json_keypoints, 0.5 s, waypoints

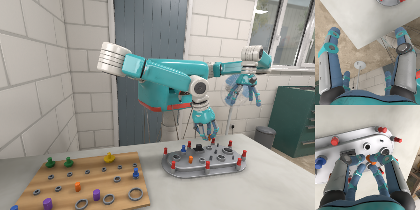R 443 -134 979, 8 35 -93, 90 38 21, 18, tips 0 -16 123, 15 0 123, 0 15 123, -15 0 123. L 412 122 1092, 0 0 -100, 0 -100 0, 126, tips 0 73 123, 73 0 123, 0 -73 123, -73 0 123. Base. Camera 812 -593 1253, -83 49 -27, 50 86 4
{"right": {"points": [434.0, -175.6, 1091.3, 426.2, -141.0, 975.1, 460.1, -126.8, 983.1], "thumb": [0.0, -15.6, 123.3], "index": [15.3, 0.0, 122.9], "middle": [0.0, 15.4, 123.3], "ring": [-15.2, 0.0, 123.2]}, "left": {"points": [412.3, 121.7, 1211.9, 412.3, 48.6, 1091.9, 412.4, 194.7, 1091.9], "thumb": [0.0, 72.7, 123.1], "index": [72.8, 0.0, 123.1], "middle": [0.0, -72.8, 123.1], "ring": [-72.8, 0.0, 123.1]}, "base": [0.0, 0.0, 0.000]}

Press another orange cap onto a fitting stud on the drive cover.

{"right": {"points": [422.8, -136.8, 1067.5, 432.2, -77.9, 962.8, 451.0, -69.6, 971.5], "thumb": [0.0, -15.7, 123.3], "index": [10.4, 0.0, 120.7], "middle": [0.0, 10.4, 120.3], "ring": [-15.5, 0.0, 123.3]}, "left": {"points": [412.5, 122.0, 1212.2, 412.6, 49.0, 1092.3, 412.7, 195.1, 1092.2]}}
